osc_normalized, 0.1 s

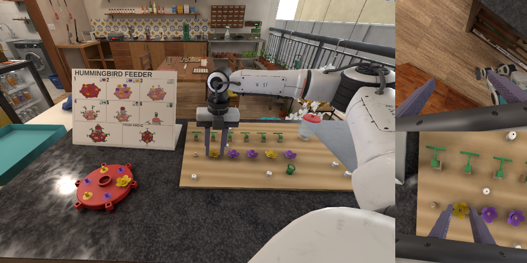R 452 -403 34, 0 0 -100, -66 -75 0, 41. L 352 408 278, 0 0 -100, 0 -100 0, 128. Base. Head -40 34. Camera 138 -57 437, 63 -53 -56, -65 -76 0

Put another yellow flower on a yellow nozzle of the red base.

[0.000, -0.001, 0.037, 0.000, 0.000, 0.000, 0.43, 0.000, 0.000, 0.000, 0.000, 0.000, 0.000, -1.00, 0.000, 0.000, 0.000, 0.000, 0.000]
